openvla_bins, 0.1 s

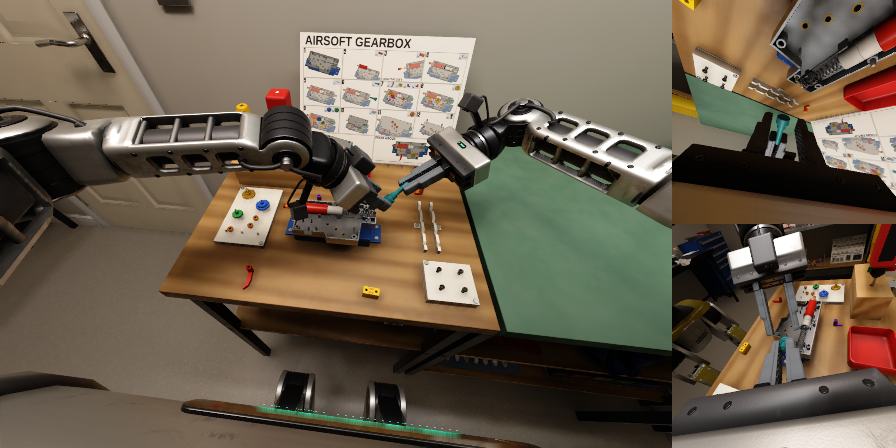R 133 -72 444, -86 49 16, -31 -75 59, 7. L 79 -50 442, 67 26 69, -31 -75 59, 32. Base. Head 6 52. Camera 438, 0 -62 -79

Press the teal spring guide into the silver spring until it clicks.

128 128 128 128 128 128 0 131 129 131 128 127 128 75 128 128 128 128 128
